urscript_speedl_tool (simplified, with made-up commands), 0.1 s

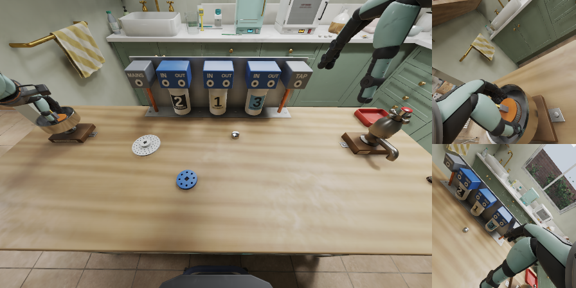R 183 96 208, 0 100 0, 0 0 100, 81, tips 13 -10 103, 18 89 104, 3 90 105. L -511 304 365, 0 100 -1, 52 -1 -86, 50, tips 12 -7 104, 18 -71 105, 3 -68 105. Camera 1223, 0 77 64, 100 0 0

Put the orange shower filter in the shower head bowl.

right: speedl(in_tool([0.000, 0.000, 0.000, 0.00, 0.00, 0.00]), a=5)
right: rq_move(0)
right: set_thumb([0.000, 0.000, 0.000])
right: set_index([0.000, 0.000, 0.000])
right: set_middle([0.000, 0.000, 0.000])
left: speedl(in_tool([0.017, 0.021, -0.123, -0.01, -0.01, 0.63]), a=5)
left: rq_move(5)
left: set_thumb([0.000, 0.015, 0.000])
left: set_index([0.000, -0.010, 0.002])
left: set_middle([0.000, -0.059, -0.009])
